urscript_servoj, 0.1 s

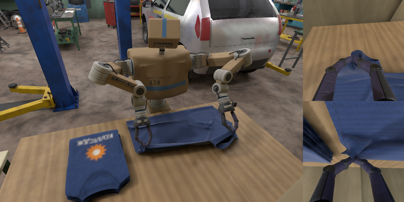R joints 120 27 -123 126 -63 -34 95, 480 -219 865, 66 0 -75, 0 100 1, 0, tips 0 -9 146, 0 7 146. L joints 121 36 -118 117 -60 -34 -103, 548 247 926, 77 0 -64, 0 -100 0, 0, tips 0 6 147, 0 -9 147. Torso joints 388. Base. Camera 1049 -354 1574, -78 22 -59, 26 96 2
servoj([2.0858, 0.4739, -2.1449, 2.1992, -1.1077, -0.6009, 1.6564]) # right
rq_move(255) # right
set_thumb([0.000, -0.009, 0.146]) # right
set_index([0.000, 0.007, 0.146]) # right
servoj([2.1085, 0.6202, -2.0551, 2.0381, -1.0423, -0.6014, -1.8038]) # left
rq_move(255) # left
set_thumb([0.000, 0.006, 0.147]) # left
set_index([0.000, -0.009, 0.147]) # left
set_torso([0.388])
set_base([0.000, 0.000, 0.0000])

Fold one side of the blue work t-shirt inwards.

servoj([2.0748, 0.4820, -2.1402, 2.1594, -1.0859, -0.5912, 1.6062]) # right
set_thumb([0.000, 0.019, 0.128]) # right
set_index([0.000, -0.032, 0.117]) # right
set_thumb([0.000, -0.024, 0.126]) # left
set_index([0.000, 0.033, 0.116]) # left
set_base([-0.007, 0.000, 0.0000])
